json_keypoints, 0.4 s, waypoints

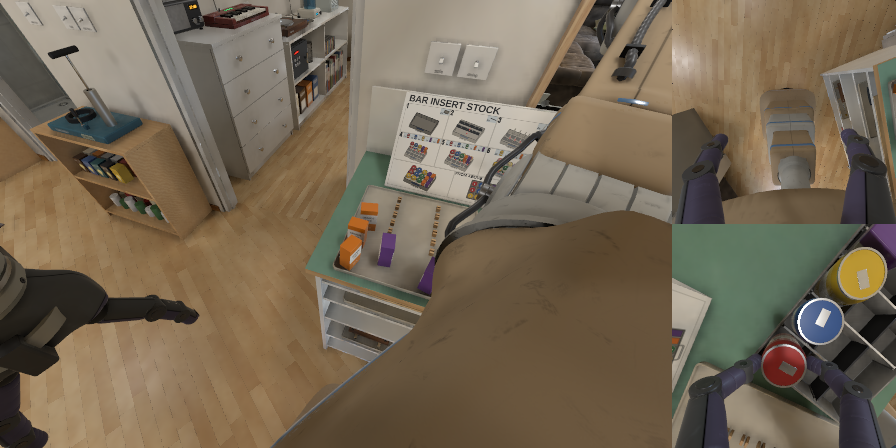R -24 -721 91, -10 -9 -99, -71 71 1, 47, tips 0 -32 146, 0 31 147. L 283 24 310, 0 0 -100, 0 -100 0, 126, tips 0 75 146, 0 -74 147. Base. Head -50 48. Camera 70 -65 609, 43 -51 -75, -77 -64 0
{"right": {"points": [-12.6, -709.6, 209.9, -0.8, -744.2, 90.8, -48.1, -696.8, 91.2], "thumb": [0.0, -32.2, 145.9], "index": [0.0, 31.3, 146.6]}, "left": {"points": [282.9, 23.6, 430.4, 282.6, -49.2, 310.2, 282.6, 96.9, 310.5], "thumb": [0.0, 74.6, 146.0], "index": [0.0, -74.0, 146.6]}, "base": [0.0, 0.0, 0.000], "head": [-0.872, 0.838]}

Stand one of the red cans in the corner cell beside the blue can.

{"right": {"points": [-13.1, -710.4, 205.7, -6.4, -739.9, 86.6, -43.4, -702.9, 86.9], "thumb": [0.0, -22.2, 143.9], "index": [0.0, 17.3, 143.6]}, "left": {"points": [282.8, 23.9, 430.4, 282.6, -48.9, 310.2, 282.6, 97.2, 310.5]}}
